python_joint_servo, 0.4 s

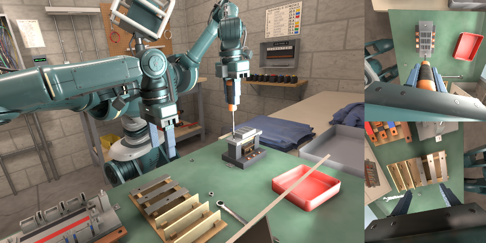R joints 116 68 -99 135 -73 94 -4, 308 -241 173, 0 0 -100, -95 32 0, 70. L joints 140 13 -121 101 137 -71 126, 387 26 236, 1 0 -100, 86 -50 1, 29. Torso joints 375. Base. Camera 643 -582 401, -58 75 -33, 81 58 -10
right.servo_j([2.021, 1.184, -1.732, 2.356, -1.273, 1.633, -0.078])
right.gripper.move(0.070)
left.servo_j([2.443, 0.231, -2.114, 1.769, 2.386, -1.234, 2.195])
left.gripper.move(0.029)
torso.move(0.375)
base.move(0.000, 0.000, 0.000)

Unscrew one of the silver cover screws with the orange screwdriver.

right.servo_j([2.023, 1.185, -1.730, 2.358, -1.271, 1.634, -0.077])
left.servo_j([2.445, 0.241, -2.092, 1.763, 2.393, -1.258, 2.165])
left.gripper.move(0.000)
